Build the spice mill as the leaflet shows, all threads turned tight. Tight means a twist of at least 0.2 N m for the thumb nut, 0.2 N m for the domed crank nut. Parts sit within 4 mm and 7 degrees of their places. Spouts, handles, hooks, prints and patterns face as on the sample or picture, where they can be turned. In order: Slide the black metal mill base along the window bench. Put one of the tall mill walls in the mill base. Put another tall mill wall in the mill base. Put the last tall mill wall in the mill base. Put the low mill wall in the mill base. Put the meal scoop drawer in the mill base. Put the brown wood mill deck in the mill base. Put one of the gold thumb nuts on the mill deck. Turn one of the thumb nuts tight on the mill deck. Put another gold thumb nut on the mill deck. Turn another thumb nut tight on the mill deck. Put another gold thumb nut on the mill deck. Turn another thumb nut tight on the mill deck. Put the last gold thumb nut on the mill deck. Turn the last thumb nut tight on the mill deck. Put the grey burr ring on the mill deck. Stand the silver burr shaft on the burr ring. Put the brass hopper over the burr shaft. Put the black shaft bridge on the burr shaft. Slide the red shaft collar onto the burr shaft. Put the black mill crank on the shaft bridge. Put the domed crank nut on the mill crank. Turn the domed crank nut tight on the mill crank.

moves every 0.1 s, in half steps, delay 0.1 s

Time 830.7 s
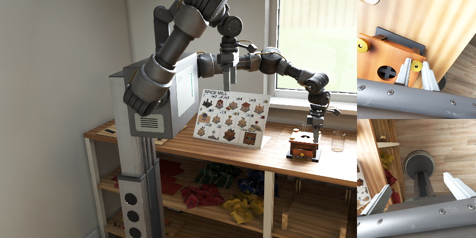C519 R540580546500600500466500406110e516501486 L651669608500600500449500414023e601573636

L500500500500630500500e498500499
L500500500500630500500e502500501
L500500500500628500500e500502500
L500500500500630500500
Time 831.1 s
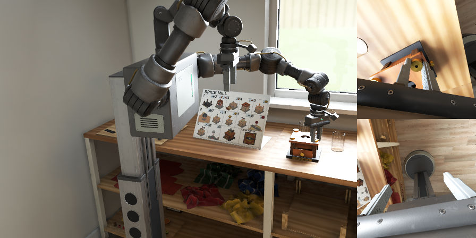C519 R540580546500600500466500406110e516501486 L651669608500600500401500484023e601574636

L500500500500628500500
L500500500500620500500
L500500500500582500500
hold
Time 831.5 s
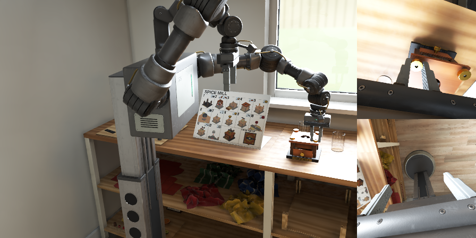C519 R540580545500600500466500406110e516501486 L651669608500600500418500557023e601570635

L500500500500508500500
hold
hold
L500500500500500500511
hold
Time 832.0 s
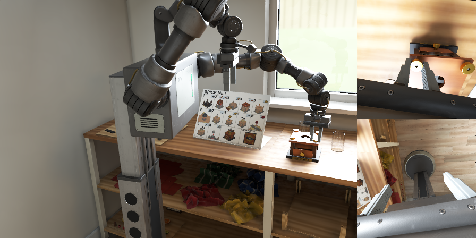C519 R540580546500600500466500406110e516501486 L651669608500600500420500560023e601570635

hold
hold
L500500500500474500500
L500500500500432500500
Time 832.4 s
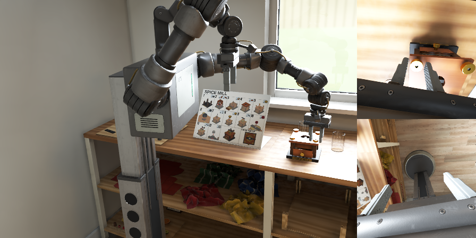C519 R541580546500600500466500406110e516501486 L651669608500600500419500559034e601570635

L500500500500396500500
L500500500500382500500
L500500500500382500500
L500500500500380500500
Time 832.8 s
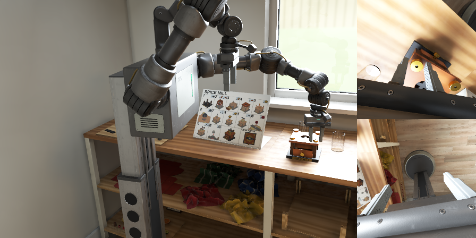C519 R541580546500600500466500406110e516501486 L651669608500600500400500495034e601575636

L498500499500380500500
L498500499500380500500
L500498500500380500500
L500500500500380500500
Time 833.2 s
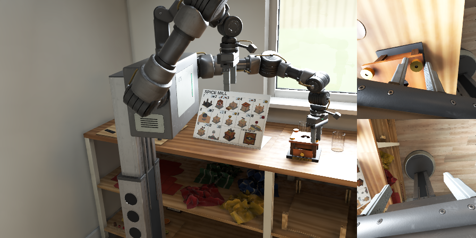C519 R541580545500600500466500406110e516501486 L651669608500600500435500424034e601579637

L500500500500378500500e500504500
L498500499500380500500e502496499
L500498500500382500500e502494499
L498500499500380500500
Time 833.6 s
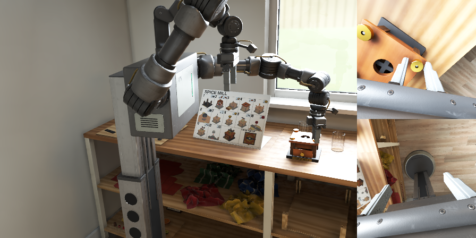C519 R541580546500600500466500406110e517501486 L651668608500600500511500401034e601579637

L500500500500380500500e502502501
L500498500500378500500e502496499
L500500500500378500500e503496497
L498500499499378502500e501498496
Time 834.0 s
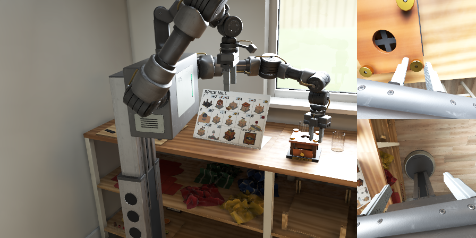C519 R541580546500600500466500406110e516501486 L651669608500600500580500439034e601580637

L498500499499380502500
L500498500500380500500e502502501
L500500500500380500500e502498501
L500500500500378500500e500492500
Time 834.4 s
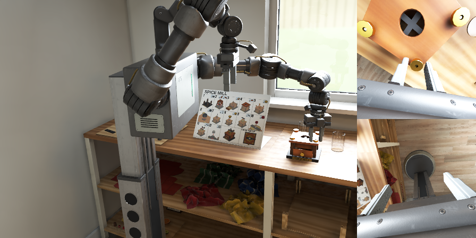C519 R541580546500600500466500406110e516501486 L651669608500600500596500527034e601580637

L500500500500380500500
L498500499500380500500e502502501
L498500499500380500500e502500501
L500498500500380500500e502496501
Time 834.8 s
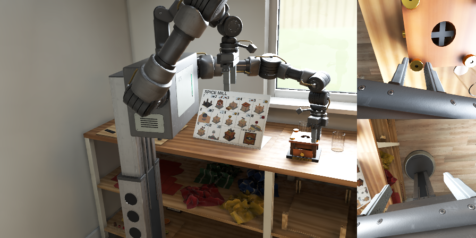C519 R541580545500600500466500406110e517501486 L651669608500600500555500583034e601580637

L500500500500404500500
L500500500500448500500e502500499
L500500500500482500500
hold
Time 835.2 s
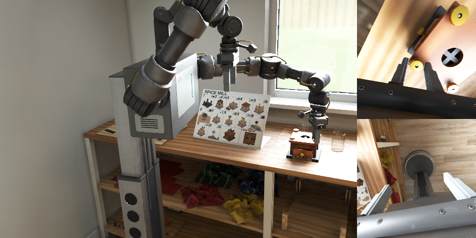C519 R541580546500600500466500406110e516501486 L651669608500600500505500600034e601580637

hold
L500498500500502500466
hold
hold
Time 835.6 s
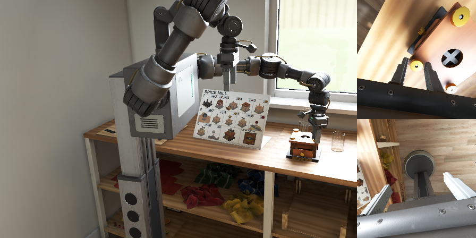C519 R541580546500600500466500406110e516501486 L651669608500600500505500600025e601580637

L498500499
L498500499500506500500
L498500499500544500500
L498500499500588500500
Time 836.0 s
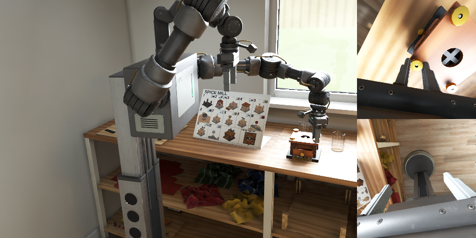C519 R541580546500600500466500406110e516501486 L651669608500600500515500599024e601579637

L498500499500614500500e503476497
L498500499500622500500
L500500500500620500500
L500500500500620500500
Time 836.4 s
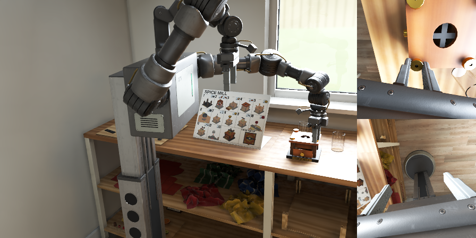C519 R541580546500600500466500406110e516501486 L651669608500600500581500559024e601575636

L499500502500620500500e499490498
L499500502502622501500e503498497
L499500502502620501500e501502496
L500500500500620500500e501502498
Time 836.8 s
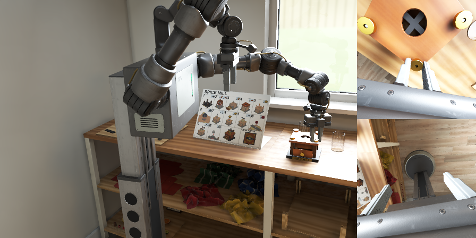C519 R540580545500600500466500406110e516501486 L651669608500600500598500482024e601574636

L500500500500622500500e502504501
L500500500500622500500
L502500501500622500500e501500498
L502500501500622500500
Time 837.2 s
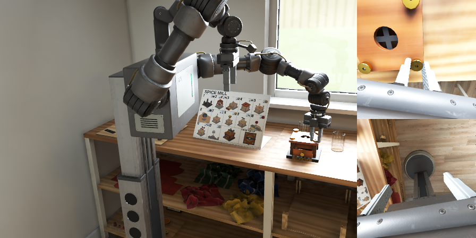C519 R540580546500600500466500406110e516501486 L651669608500600500554500416024e601574635

L502498501500618500500e502500501
L502498501500620500500e502500501
L502498501498620499500e501502504
L502498501498620499500e498500501
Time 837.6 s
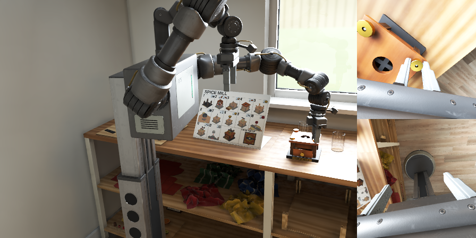C519 R541580545500600500466500406110e516502486 L651669608499600500477500403024e601574635

L502498499498622499500e502500501
L502498499501622498500e500502500
L501498498498622499500
L501498498498620499500e498496501
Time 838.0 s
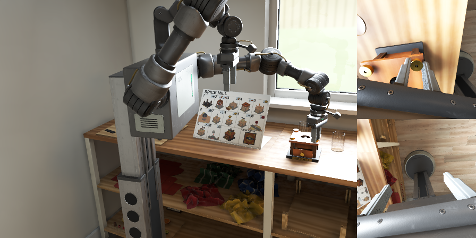C519 R541580546500600500466500406110e516501486 L651669609500600500413500451024e601574635

L501498498498620499500e499496502
L501498498500622500500e502502501
L501498498500620500500
L501498498500614500500
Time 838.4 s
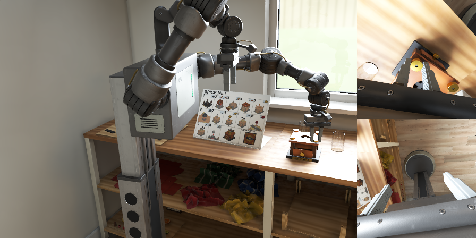C519 R540580546500600500466500406110e516502486 L651669609500600500404500529024e601573635

L501498498500576500500
L501498498500534500500
hold
hold
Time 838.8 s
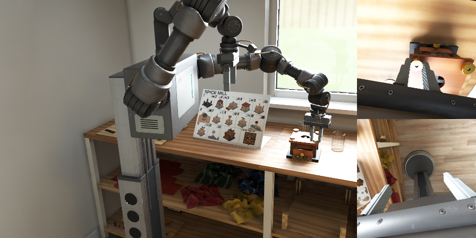C519 R541580546500600500466500406110e516502486 L651669609500600500420500559024e601571635

L498498499500500500510
hold
hold
L500498500
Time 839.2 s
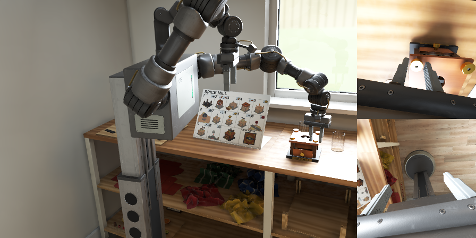C519 R541580545500600500466500406110e516502486 L651669608500600500420500560034e601571635

L500500500500492500500
L500500500500454500500
L500502500500412500500
L500500500500386500500
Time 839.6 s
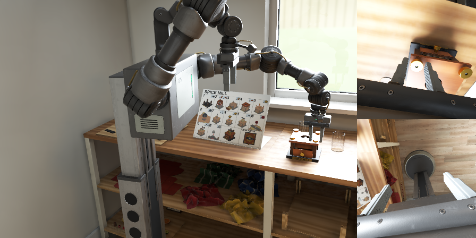C519 R541580545500600500466500406110e516502486 L651669608500600500406500535034e601573635

L499500502500380500500
L500498500500380500500
L499500502500380500500
L500500500500378500500
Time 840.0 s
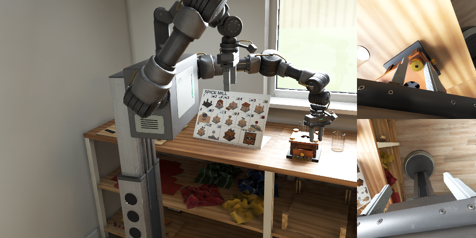C519 R541580546500600500466500406110e516502486 L651668608500600500410500456034e601577637

L498502499500380500500
L498500499500380500500e501510502
L498500499502380501500e501502496
L501498498502378501500e500494494
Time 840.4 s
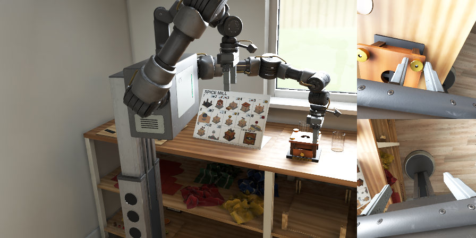C519 R541580546500600500466500406110e516501486 L651669609500600500470500405034e601580637

Re498504501 L499500498500378500500
L500496500500380500500e498496501
L499500502500380500500
L499504502500380500500e502502501
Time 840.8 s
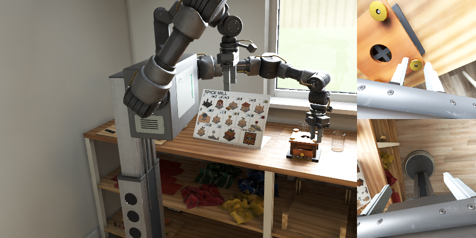C519 R540580546500600500466500406110e516502486 L651669608500600500549500413034e601580637

L500500500500380500500e499496502
L500498500500380500500
L499498498500378500500e502502499
L498500499500378500500e502500501
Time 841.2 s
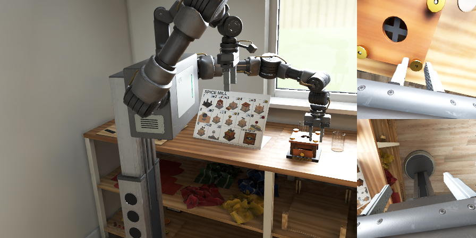C519 R541580545500600500466500406110e516502486 L651669608500600500597500476034e601580637

L500500500500378500500e502494499
L500500500500378500500
L500498500500380500500e502502499
L500500500499378502500e504498495
